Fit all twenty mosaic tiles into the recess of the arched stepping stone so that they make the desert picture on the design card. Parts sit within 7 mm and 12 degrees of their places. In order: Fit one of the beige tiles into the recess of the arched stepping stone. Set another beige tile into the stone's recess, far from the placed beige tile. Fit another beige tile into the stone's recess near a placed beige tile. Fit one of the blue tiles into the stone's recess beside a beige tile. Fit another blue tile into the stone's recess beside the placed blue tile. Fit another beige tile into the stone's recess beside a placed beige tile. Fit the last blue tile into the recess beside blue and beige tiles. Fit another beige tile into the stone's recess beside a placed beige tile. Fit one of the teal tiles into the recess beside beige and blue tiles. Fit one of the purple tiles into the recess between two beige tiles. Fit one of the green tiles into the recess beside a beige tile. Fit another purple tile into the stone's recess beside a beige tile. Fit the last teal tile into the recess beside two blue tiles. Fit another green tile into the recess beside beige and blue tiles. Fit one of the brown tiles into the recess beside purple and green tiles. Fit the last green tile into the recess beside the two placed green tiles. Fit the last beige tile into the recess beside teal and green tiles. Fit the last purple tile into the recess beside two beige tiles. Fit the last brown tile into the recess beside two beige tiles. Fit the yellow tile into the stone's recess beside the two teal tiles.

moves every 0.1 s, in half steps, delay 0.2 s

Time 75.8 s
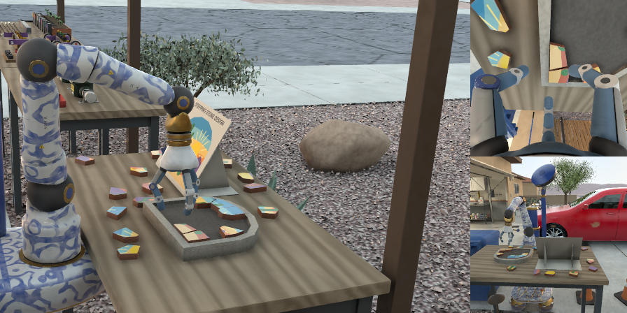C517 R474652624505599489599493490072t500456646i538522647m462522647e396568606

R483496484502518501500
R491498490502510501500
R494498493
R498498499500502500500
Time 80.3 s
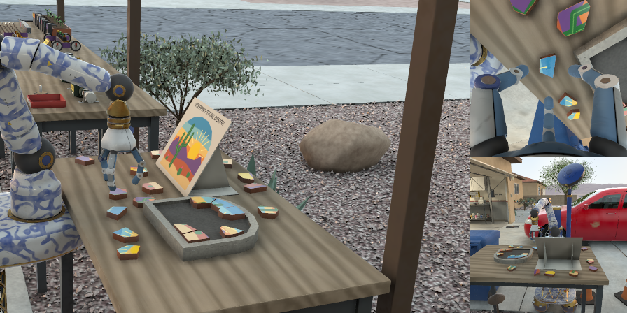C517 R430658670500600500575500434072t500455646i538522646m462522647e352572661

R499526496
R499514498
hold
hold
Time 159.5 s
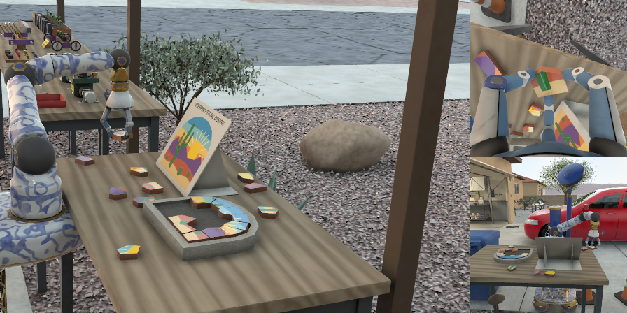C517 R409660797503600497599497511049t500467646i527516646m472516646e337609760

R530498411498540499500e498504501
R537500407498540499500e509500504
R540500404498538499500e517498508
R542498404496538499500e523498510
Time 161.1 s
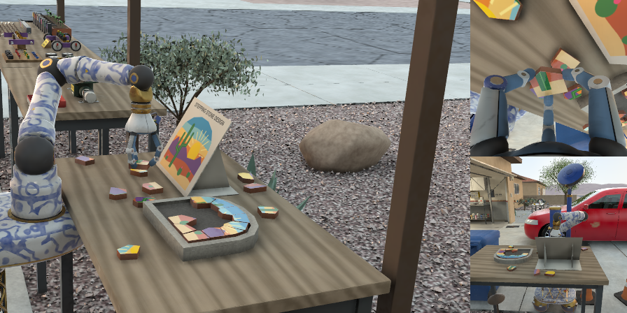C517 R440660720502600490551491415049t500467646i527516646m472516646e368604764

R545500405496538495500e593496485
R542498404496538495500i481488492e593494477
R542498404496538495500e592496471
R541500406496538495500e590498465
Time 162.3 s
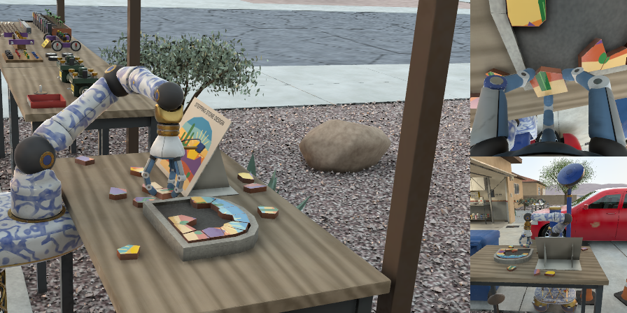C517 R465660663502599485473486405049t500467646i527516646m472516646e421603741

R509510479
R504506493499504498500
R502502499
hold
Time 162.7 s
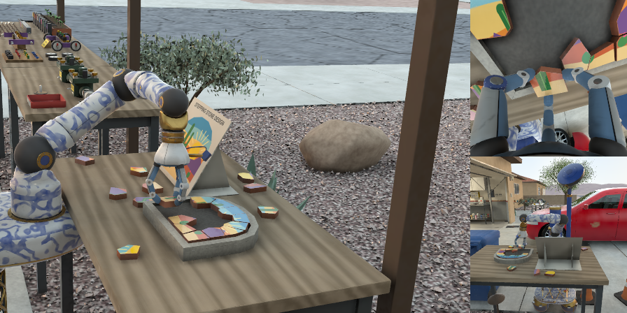C517 R468662657502599484466486407049t500467646i527516646m472516646e425605737

hold
R500500500
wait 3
R501500498499498498500
R503502497
R505504496
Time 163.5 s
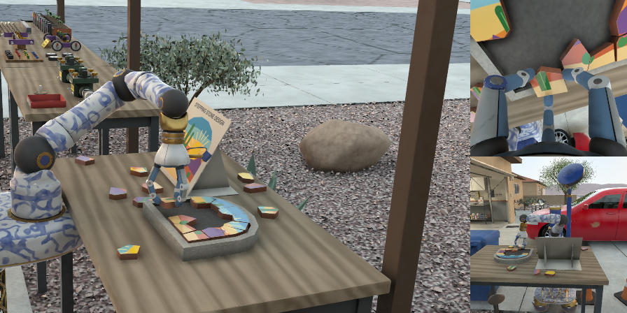C517 R468662658502599484465486407049t500467646i527516646m472516646e425605737

R506506498499498498500
R506508498
R504508499
R501512498
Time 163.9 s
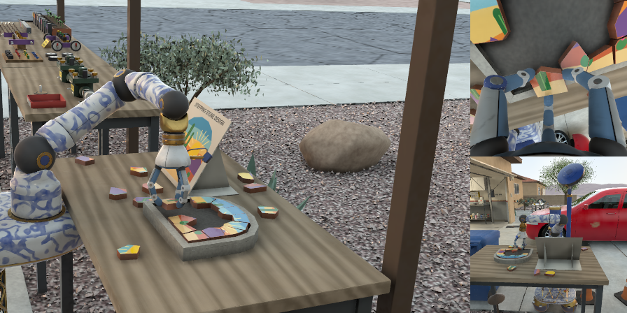C517 R469663657504599484467486407049t500467646i527516646m472516646e425605737

R500516500
R498516501
R500512500
hold
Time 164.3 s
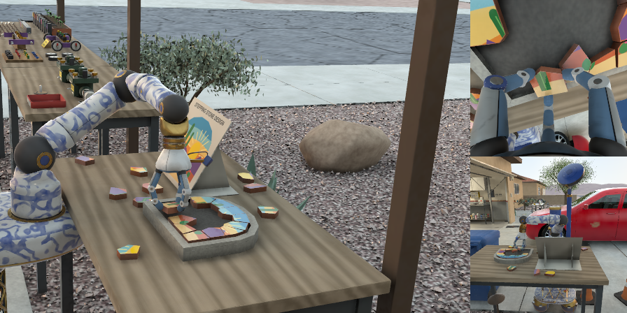C517 R469666657504599484467486407049t500467646i527516646m472516646e426606737

R501502498
hold
R499500498
R499498498
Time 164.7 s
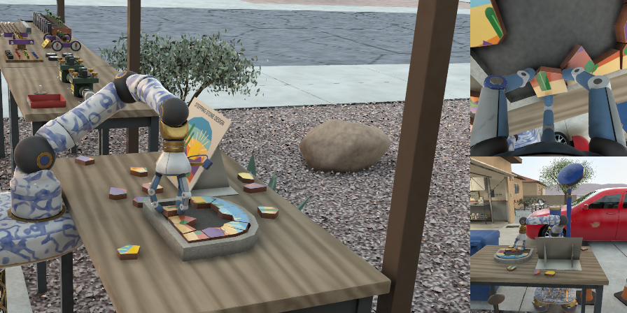C517 R469668656504599484467486407049t500467646i527516646m472516646e426606737

Rt500519493i482487492m521484490
hold
hold
R500500500e492484494
Re471448479
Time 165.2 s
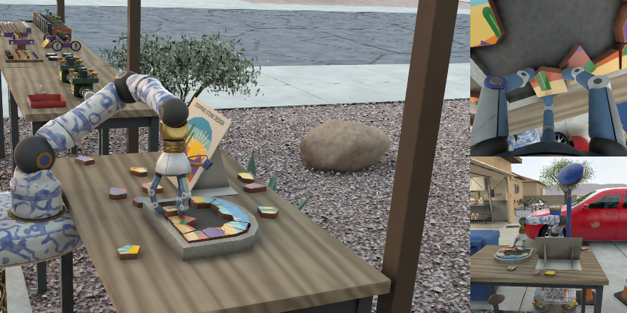C517 R469668656504599484467486407049t500467646i528516646m472516646e426606737

Re455422465
Re450416453
R500500500e452422447
Re453430440
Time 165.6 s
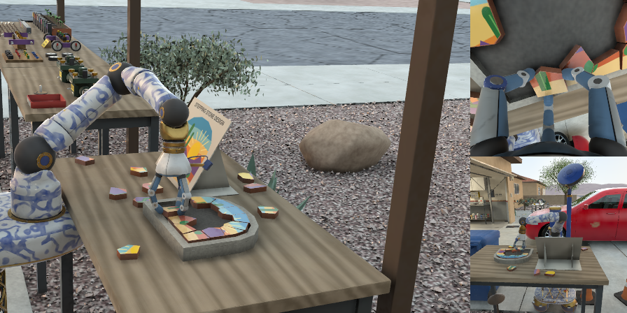C517 R469668656504599484467486407049t500467646i528516646m472516646e419593730

Re456440437
Re460448436
Re464456435
Re468464434
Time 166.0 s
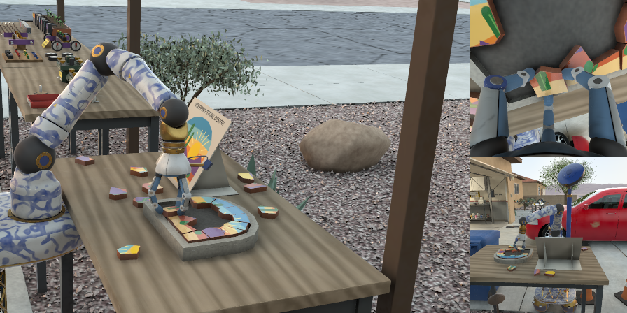C517 R469668656504599484466486407049t500467646i528515646m472516646e410580718

R500500500i482489493m520483490e471472438
Re476476440
Rt500518494m520485491e479482446
Rt500509498i492494498m510492497e485488461
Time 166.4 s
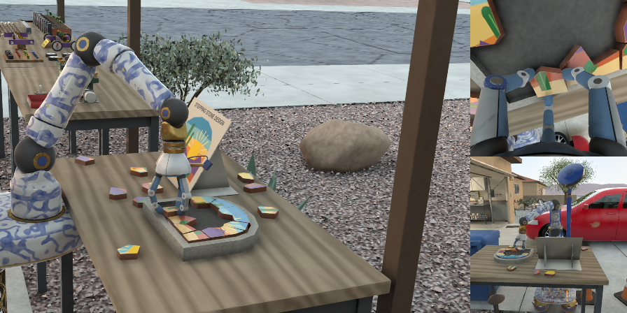C517 R469668656504599483466486407049t500467646i528516646m472516646e403573705

R500498500t500499500i500499500m501500500
Ri501500500m499501500
Rt500499500i501501500m499501500
R500496500t500499500i501501500m498501500
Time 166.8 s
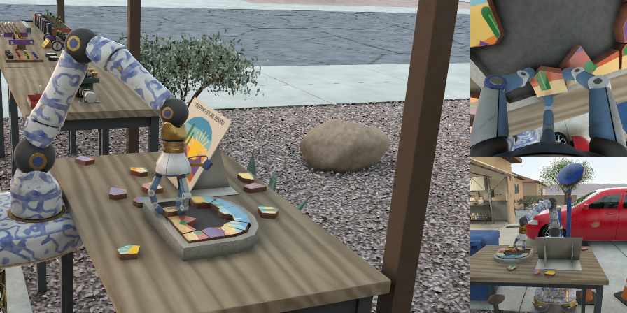C517 R469668656504599483466486407052t500465647i529516646m471516647e401572700

R500494500t500497500i502502500m498501500
R500486500t500492500i507504500m493504500
R500478500t500494500i507504500
R496474509501496502500t500496500
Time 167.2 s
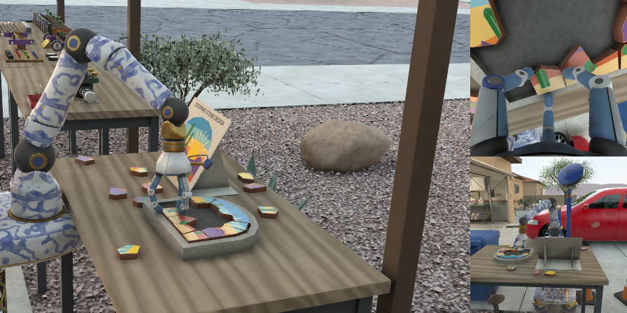C517 R469667656504599484466486407057t500462647i531518646m469518647e401571700

R492476523501492502500
R485482543501488502500
R477490562503484503500
R472496580503480503500
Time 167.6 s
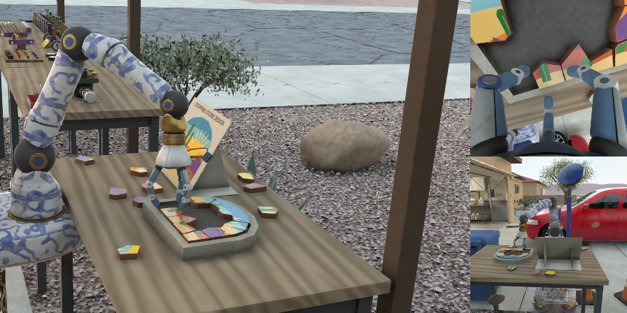C517 R468662659504599484470486406069t500457647i537521646m463521647e395569699

R469500591504476505500
R464500597502474506500
R465500599502474506500
R463500601504472505500
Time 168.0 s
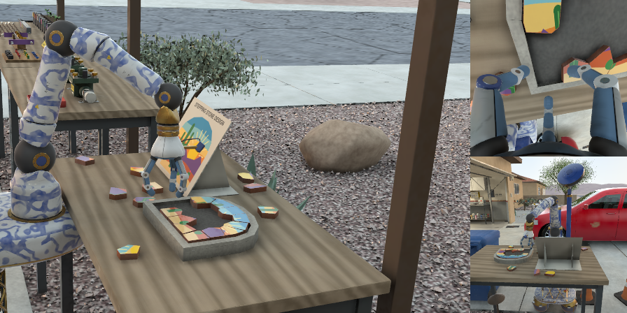C517 R462661677504599486485487402069t500457647i537521646m463521647e385566697

R464500603505472505500
R462500606505472505500
R462500606504472505500
R460500604504470505500
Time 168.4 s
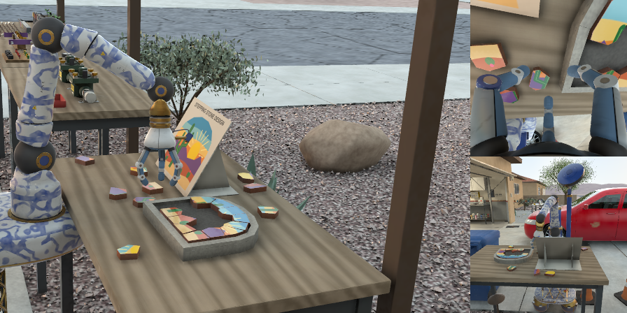C517 R454661698504599488506488401069t500457647i537521646m463521647e378565695

R453500602504470505500
R446500598505470505500
R438500593505472505500
R430500585505472505500
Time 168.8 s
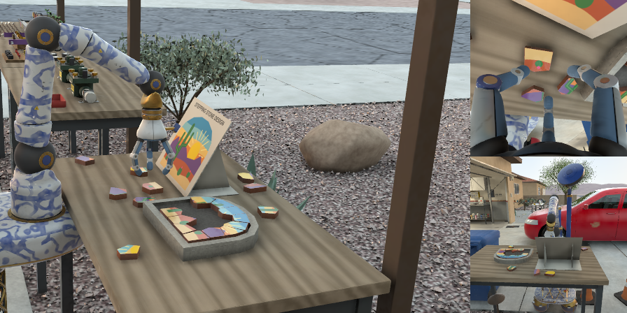C517 R445661720503599490527490404069t500457647i537521646m463521647e375565695

R422500579505472505500
R419500576504472505500
R417500574504472505500
R417500574505472505500
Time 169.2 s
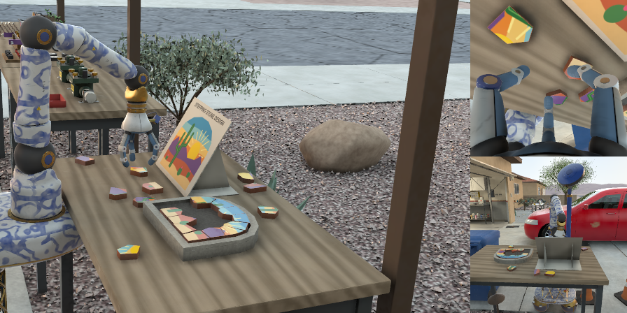C517 R429661737502600493547493412069t500457647i537521646m463521647e372565693

R417500574505472505500
R417500574505472503500
R417500574505470503500
R416500572505472503500
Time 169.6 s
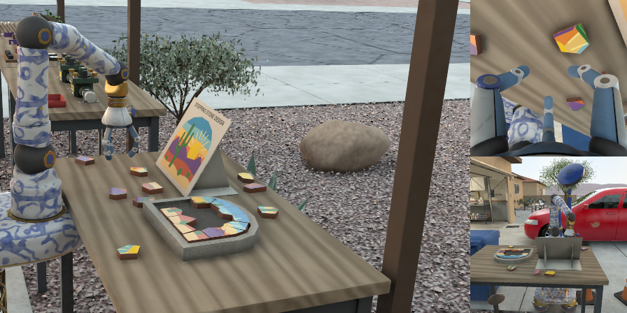C517 R411661753502600495564495423069t500457647i537521646m463521647e370565694

R417500574504472505500
R424502570503474503500
R432504562505478503500
R449510547505482503500
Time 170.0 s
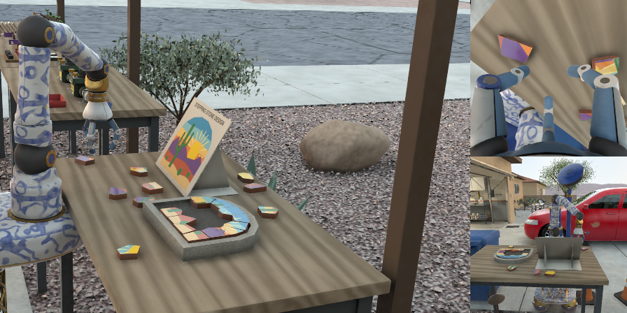C517 R394661768501600497579498438069t500457647i537521646m463521647e371565700

R465518532503488503500
R482520517501494502500
R494514508
hold
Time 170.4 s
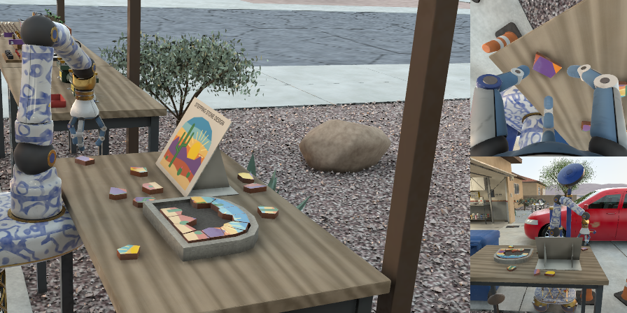C517 R384664776500600499585499447069t500457647i537521646m463521647e371566705

R502502499
hold
hold
hold
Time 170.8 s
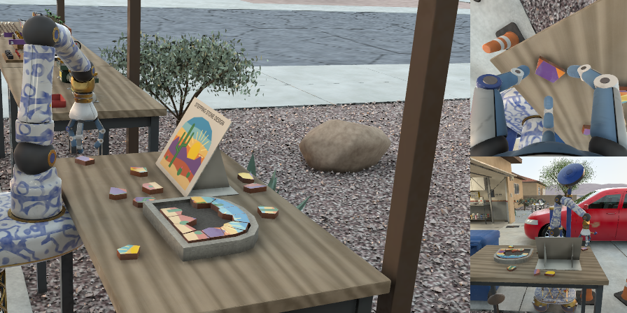C517 R383665777500600499585500448069t500457647i537521646m463521647e371566706

R498510499502500499500t500504500i497499501m503498500
R496522499t500505500i496498501m505498500
R494532502t500505500i496498500m505498500
R496536501502500501500t500506500i495497500m505497500
R496534499t500506500i495497500m505497500
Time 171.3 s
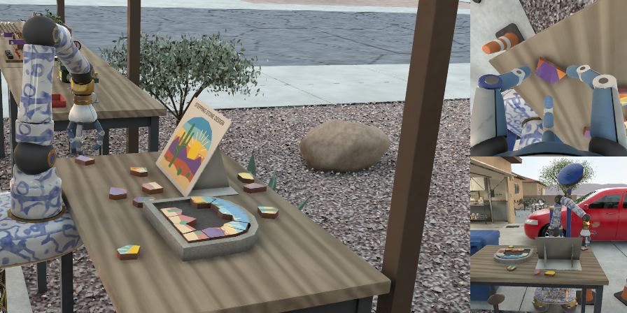C517 R383668777500600500585500448063t500461647i534520647m466520647e371566707

R498528499t500506500i495497500m505497500
R498518501t500506500i495497500m505497500
R500510500t500506500i495497500m505497500
Rt500506500i495497500m505497500
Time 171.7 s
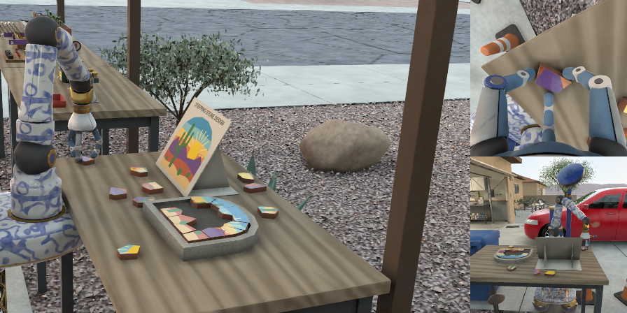C517 R382675777500600501585501448049t500468647i529517647m472516647e372567710

Rt500506500i495497500m505497500
R500500500t500503499i496498499m504498499
Rt500509496i488493494m512493494
Rt500515493i480488489m520488489
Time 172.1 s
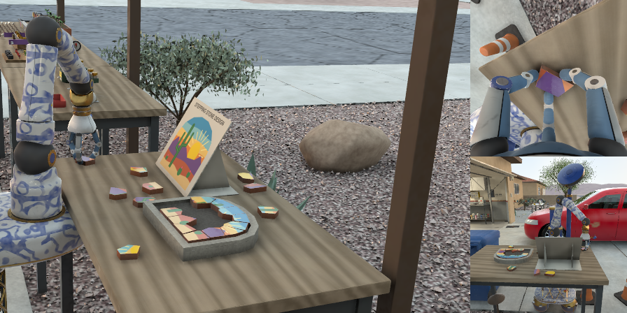C517 R382676777500600501585501448039t500474647i525514647m475514647e372567710

Rt500517492i478488488m522488488
Rt500516493i478488489
Ri479489490m522490490
Rm522491490
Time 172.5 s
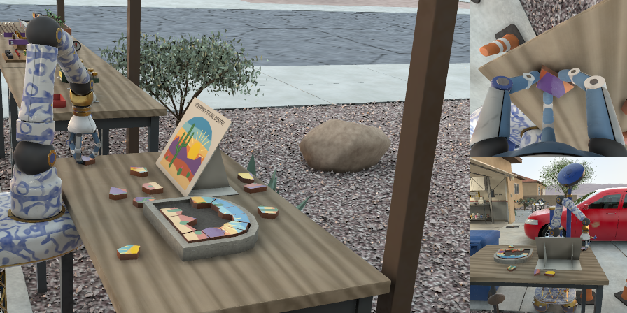C517 R382676777500600501585501448035t500476646i523513646m477512646e372567710

R500496500
R500490500
R500478500
R502464499
R505448496
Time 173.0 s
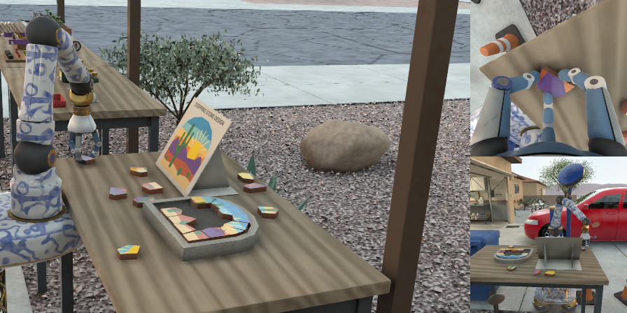C517 R382675777500600501585501448035t500476646i524513646m477512646e372566709

R512438491500498500500
R524444481500494500500
R536458472500490500500
R548478464500488500500
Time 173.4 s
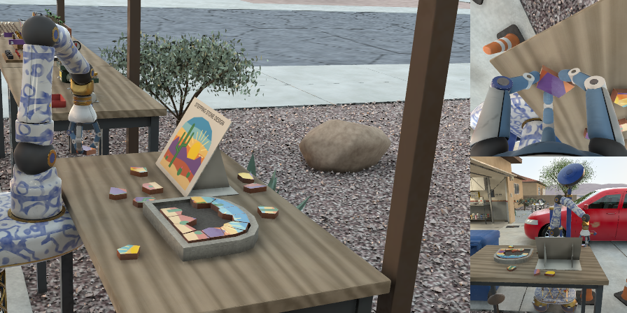C517 R384664776500600501586501449035t500476646i524513646m477512646e370565702

R558492455500484500500t500514494i478489490m522492490
R567498449502482499500
R570500446502482499500
R570500446501482498500
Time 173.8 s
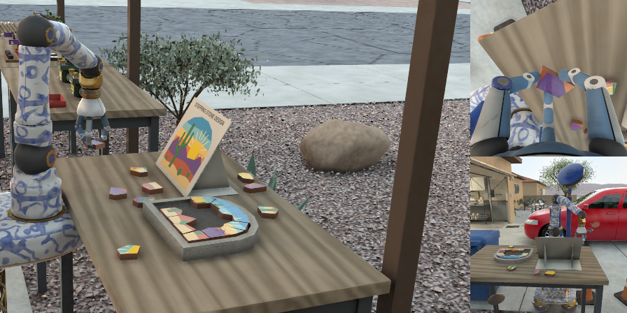C517 R395660768499600502591502458035t500476646i524513646m477513646e370565695

R570500446499482498500
R570498446499482498500i477489489
R569498448501482498500
R567500449501482498500
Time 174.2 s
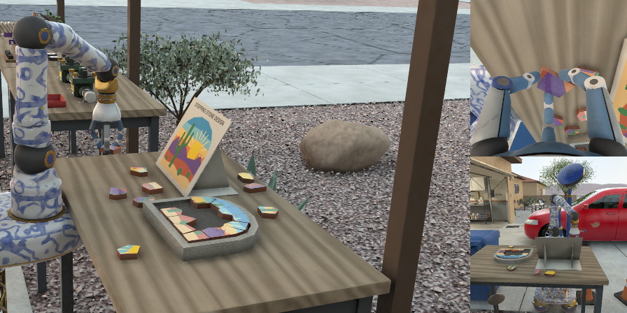C517 R410660757499600504595502470035t500477645i524513646m478513646e370565691

R567500449501482498500
R567500449499482498500
R563500448499482498500
R560500446501482498500
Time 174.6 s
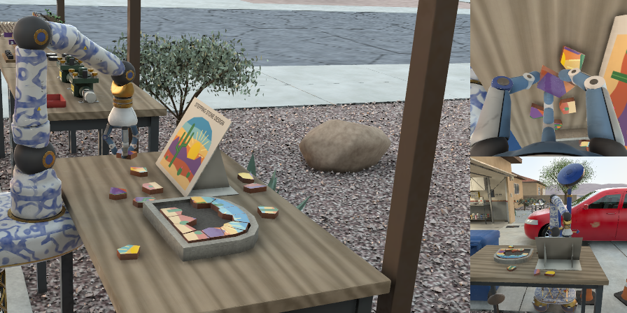C517 R426660744500600505599501485035t500477645i524513646m477513646e371565691

R558498445501482498500i476490489m523492490
R554498440501482498500
R549500437499482498500
R547498436499484498500
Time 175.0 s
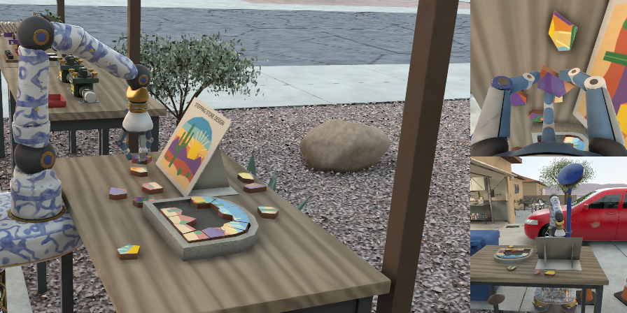C517 R437659734500600507600500496035t500477645i524514646m477513646e373565692

R542498435501484498500
R537500432502484499500
R535500430499482498500
R535500430499482498500
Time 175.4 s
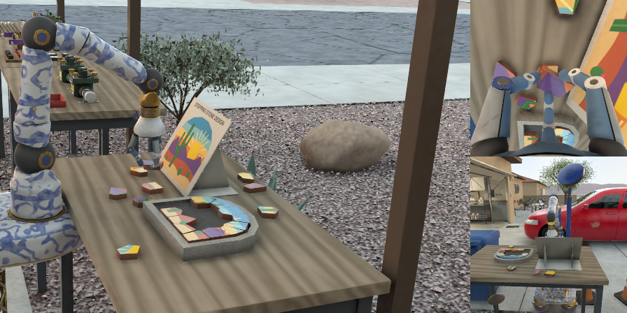C517 R446659721500600508600499508035t500477645i524514646m477513646e376565693

R533500431501484498500
R534498433501484498500t500513495i476489488m524493489
R534500433499484498500
R534500433499484498500e533506522
